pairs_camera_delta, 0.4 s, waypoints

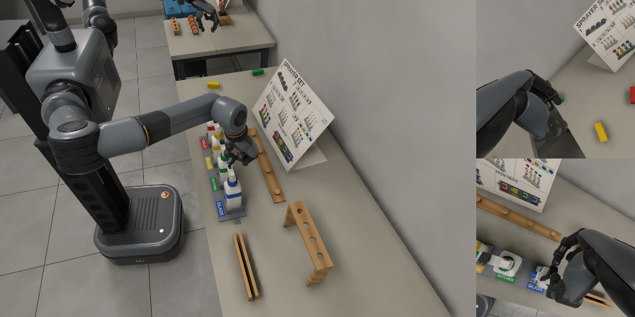R -8 0 931, -42 55 72, 90 22 36, 5, tips 17 30 107, 25 58 109, 6 45 64, -14 43 56. L -141 -607 1349, -1 64 77, -100 6 -6, 28, tips 17 -24 123, 26 -69 124, 6 -69 124, -13 -40 67. Base. Camera 1720, 0 -65 -76

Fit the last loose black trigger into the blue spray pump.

R: position x=+5 y=+1 z=+4 rotation rx=-0.1 ry=+0.4 rz=-0.3 grip=-5 thumb thumb_x=+1 thumb_y=+6 thumb_z=-2 index index_x=+0 index_y=-5 index_z=-3 middle middle_x=+0 middle_y=+0 middle_z=+0 ring ring_x=+0 ring_y=+0 ring_z=+0 | L: position x=+0 y=+0 z=+0 grip=+1 thumb thumb_x=+0 thumb_y=+0 thumb_z=+0 index index_x=+0 index_y=+0 index_z=+1 ring ring_x=+0 ring_y=+0 ring_z=+0 | base forward=+0 left=+0 turn_left=+0.0
